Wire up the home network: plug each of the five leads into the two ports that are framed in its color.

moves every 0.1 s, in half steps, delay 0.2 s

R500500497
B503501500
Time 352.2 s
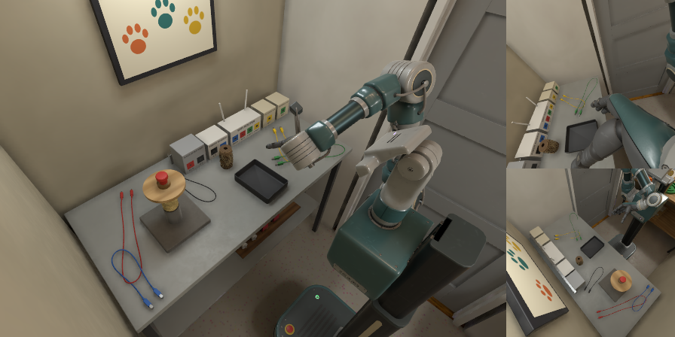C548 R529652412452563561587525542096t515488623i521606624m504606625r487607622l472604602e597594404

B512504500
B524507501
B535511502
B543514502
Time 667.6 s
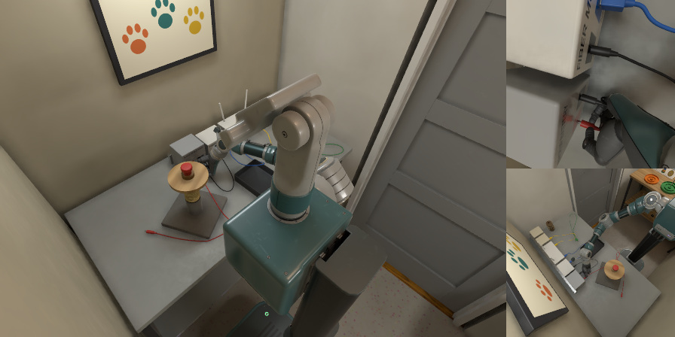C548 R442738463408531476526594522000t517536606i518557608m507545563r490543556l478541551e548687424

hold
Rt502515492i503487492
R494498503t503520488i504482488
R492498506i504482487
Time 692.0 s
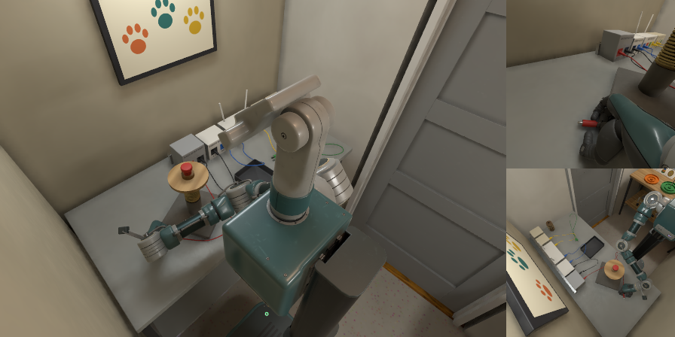C548 R409749386455588511524500597010t518529606i518565607m506543575r490540566l479539559e497694392

Rt500502500i500496500
Rt500503500i500496500
Rt500503500i500501500
Rt500502499i500498499m500500499
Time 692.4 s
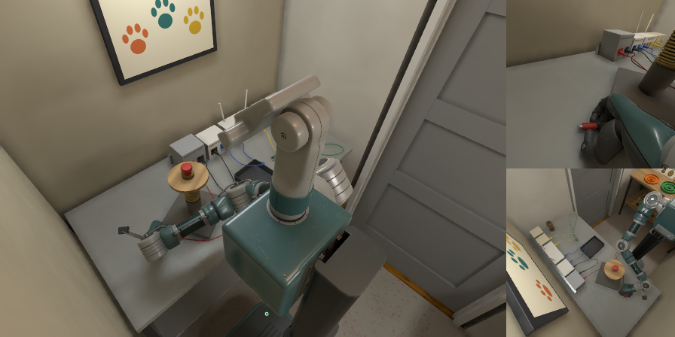C548 R409749386455588511524500597006t518531606i519560607m506543575r490540566l479539559e497694392

Rt500506497i501493497m500500497r500500498l500500498
Rt501510495i502489495r500500497
Rt501511495i502489495m500500497l501500497
Rm500500497r500500497
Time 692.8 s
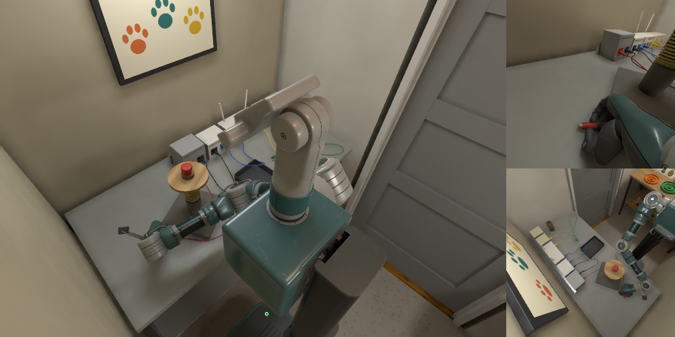C548 R409749386455588511523500597003t518534606i518559607m506543573r490540565l479539559e497694392

Rt501511495m500500497r500500497l501501498
Ri502490495m500500497l501501498
Rt501511494m500500497r500500497l500500498
R501496499m500500497l500500498
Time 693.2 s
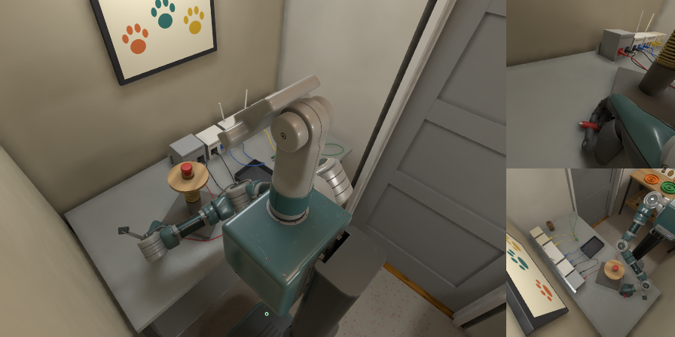C548 R409749386455588511523500597000t518535606i519557606m506543569r490540562l479540556e497694392

R508478494499498501500e504492517
R518456486494494503500t500508496i501493497m500500497r500501498l500501498e513490531
R536444473489486506500t500505498i501495499r500501498l500501498e532496542
R552440461483480506500i501495498m500501498e546504547
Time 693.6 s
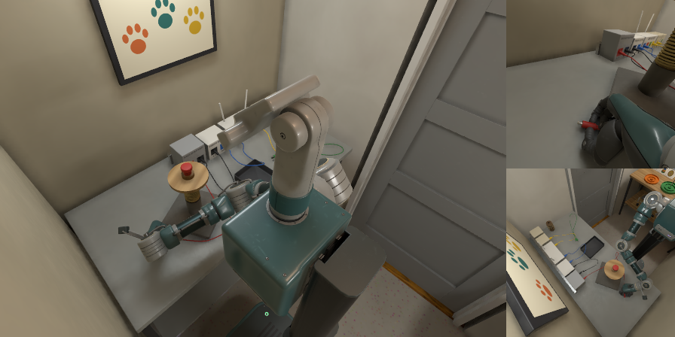C548 R410748385454588510523501597000t518535606i519557607m506543566r490540559l479540553e497694393

R566446452480476507500t500507497i501493497r499501499l500501499e556508545
R571454446479474505500t500508496i501492496m500501499e560508541
R574462443478472504500t500509495i501491495r500501499e561506537
R572468441475472504500t501510494i502490494r500502499e560506533
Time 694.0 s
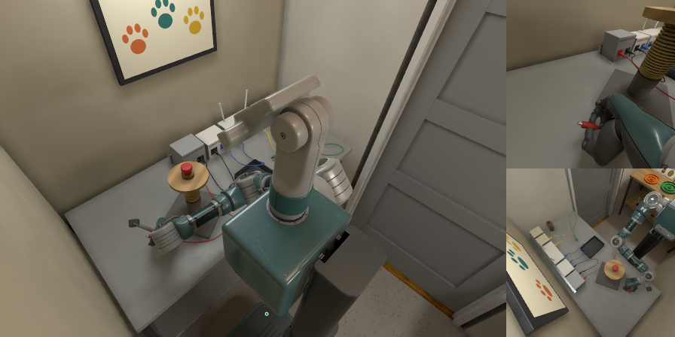C548 R420736377450587494510512599001t518535606i519557608m506544563r490541557l478541551e507694403

R572472441475472501500t501511494i502489494e558506528
R572474441476472500500e556504524
R568476443476474500500e552502520
R560480449479476500500e546500518
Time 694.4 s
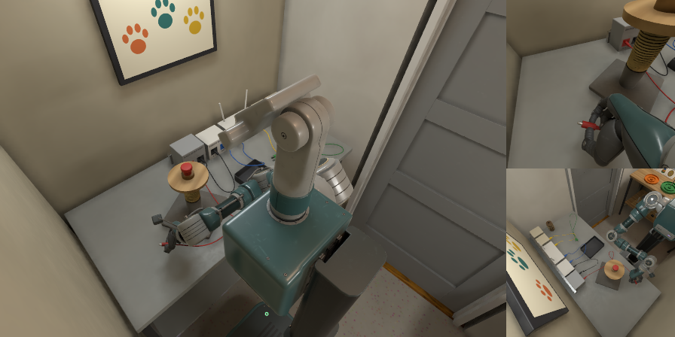C548 R435728364452582469490530595001t518535606i519557607m506545563r490543556l478542551e519696410

R538490467486484498500
hold
Rt500508496i501493496
Rt500505498i501496498
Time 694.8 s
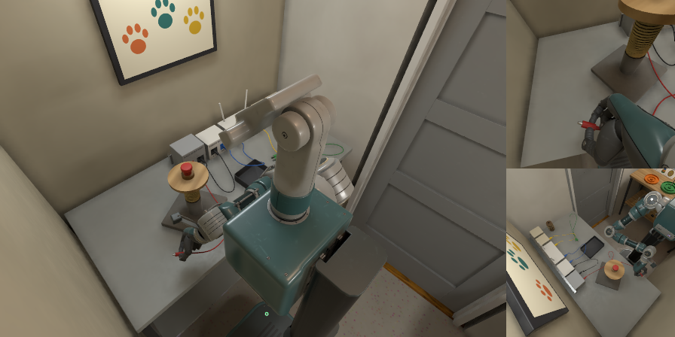C548 R448724354459576450475543587001t518535606i519556607m506545563r490543556l478542551e528696413

hold
hold
Ri501495497 B500497500
B501489500
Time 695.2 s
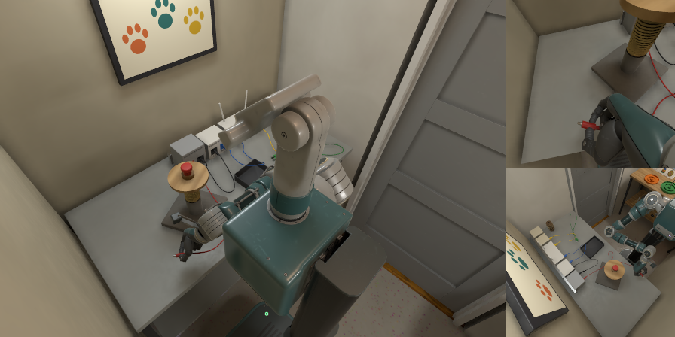C548 R448724354459576450475544586001t518535606i519557608m506545563r490543556l478542551e529696413

B503477500
B505465500
B505457499
B506452499
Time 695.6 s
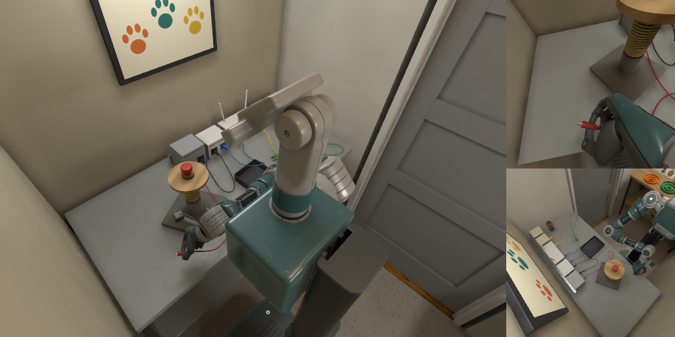C548 R450724356459576450475544587002t518534606i519557607m506545563r490543556l478542551e531696417

R503498497 B506450500
B506452500
B505458500
B504466499
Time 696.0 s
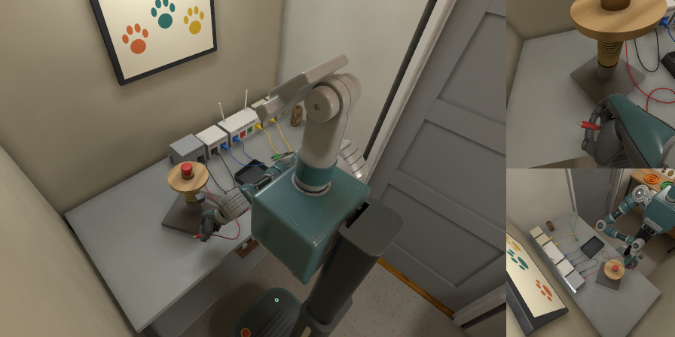C548 R463724373459576450475544586002t518534606i519557607m506545563r490543556l478542551e544696432

B503476500
B501488500
hold
hold
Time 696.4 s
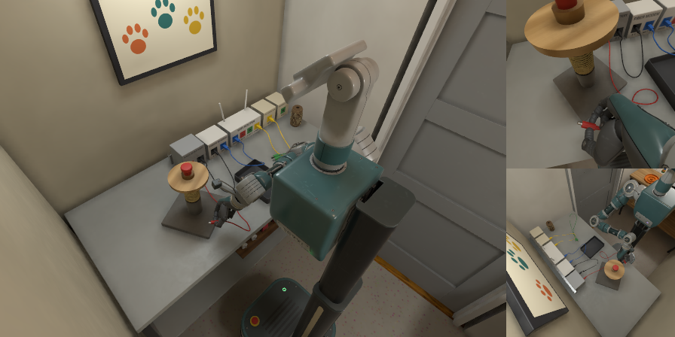C548 R474724385459576450475544586002t518534606i519557607m506545563r490543556l478542551e554696444

hold
hold
hold
hold
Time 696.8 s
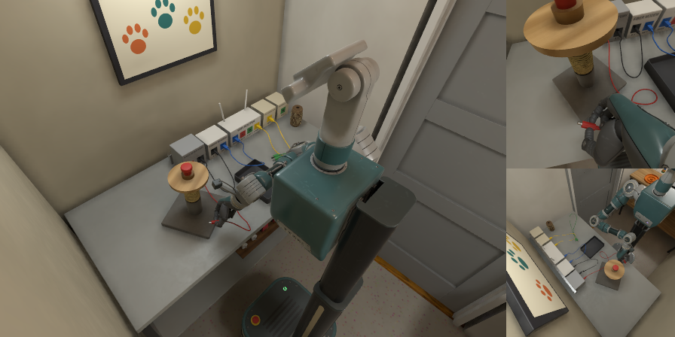C548 R473724384459576450475544586002t518534606i519557607m506545563r490543556l478542551e554696444

hold
hold
R509502535493508496500t500506497i501494497
R518502573485518492500t501510495i502491495
